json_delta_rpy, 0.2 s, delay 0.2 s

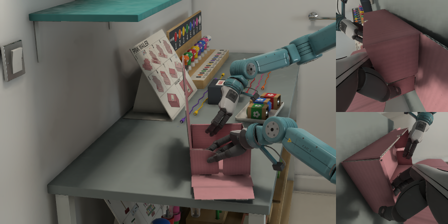R 539 -107 66, 58 10 -81, -11 99 5, 37, tips 16 21 124, 21 72 125, 4 72 125. L 510 130 67, 84 19 -51, -23 97 -1, 3, tips 15 -38 124, 21 -55 125, 4 -57 126. Base. Camera 330 1531 653, 20 -93 -30, -98 -20 -3

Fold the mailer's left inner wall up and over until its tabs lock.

{"right": {"position": {"x": -6.5, "y": 8.5, "z": 16.6}, "rotation": {"roll": -0.4, "pitch": 6.6, "yaw": -3.6}}, "left": {"position": {"x": -5.4, "y": -1.3, "z": 9.5}, "rotation": {"roll": -0.4, "pitch": 2.2, "yaw": 0.0}, "grip": 0.24, "thumb": {"thumb_x": 0.0, "thumb_y": 2.7, "thumb_z": 0.0}, "index": {"index_x": 0.0, "index_y": -2.4, "index_z": -0.1}, "middle": {"middle_x": 0.0, "middle_y": -1.9, "middle_z": 0.0}}}
